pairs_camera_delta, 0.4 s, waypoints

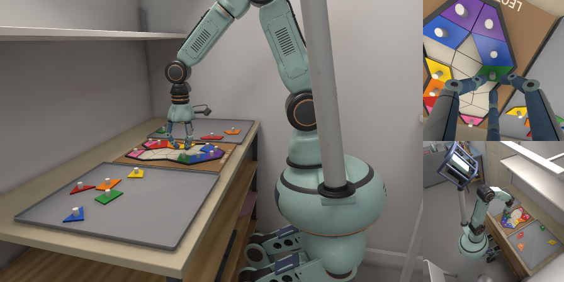R -99 13 1006, 3 95 32, -45 30 -84, 26, tips 0 -22 147, 18 10 146, -18 10 146. Base. Camera 404, -4 -94 -33

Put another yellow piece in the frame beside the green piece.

position x=-8 y=-1 z=-6 rotation rx=+0.0 ry=-0.5 rz=-0.2 grip=+1 thumb thumb_x=+0 thumb_y=-1 thumb_z=+0 index index_x=+0 index_y=+0 index_z=+0 middle middle_x=+0 middle_y=+0 middle_z=+0 | base forward=+0 left=+0 turn_left=+0.0
